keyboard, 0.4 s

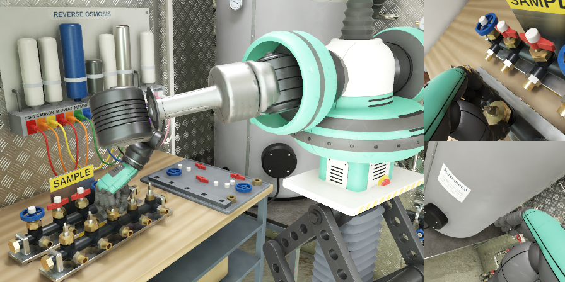R 450 111 1272, 0 100 -1, -13 1 99, 96, tips 15 -12 123, 21 106 124, 4 106 125, -13 107 122, -28 104 102. L -253 510 916, 0 100 0, 85 0 53, 14, tips 16 -27 124, 15 -67 125, 6 -44 63, -10 -42 56, -22 -42 51. Base. Camera 597, 0 32 95, 100 -1 0

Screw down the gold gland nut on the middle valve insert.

L> e49 x14
